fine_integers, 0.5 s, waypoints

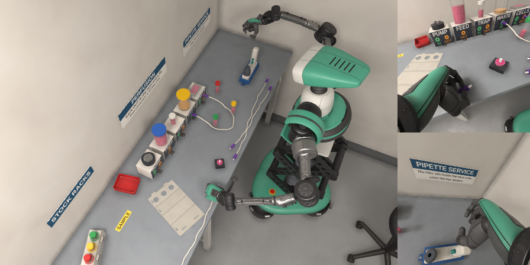R 551 -332 260, 15 34 -93, 91 -42 0, 16, tips 17 25 106, 17 69 108, 6 43 74, -10 40 66, -22 39 59. L 321 529 21, 1 -45 -89, -100 -4 1, 1, tips 18 -35 106, 19 -58 108, 6 -44 65, -10 -40 59, -21 -40 53. Base. Camera 39 1167 1594, 28 -48 -83, -88 -47 -3
55067,-33221,26013,-24387,-15673,-4664,1584,1669,2522,10634,1701,6871,10778,640,4342,7373,-993,4019,6599,-2160,3892,5937,32095,52864,2144,20021,-19105,4674,111,1779,-3493,10595,1879,-5840,10800,623,-4367,6538,-955,-4033,5852,-2122,-3990,5330,0,0,0

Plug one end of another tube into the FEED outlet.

55064,-33288,26002,-24382,-15671,-4670,1591,1606,2483,10615,1666,6856,10801,641,4344,7384,-996,4033,6604,-2092,3968,5857,35778,51280,7778,23587,-15283,4488,0,1899,-4481,10097,2016,-4831,10217,624,-4467,6244,-1055,-4194,5662,-2122,-4090,5130,12,-4,0
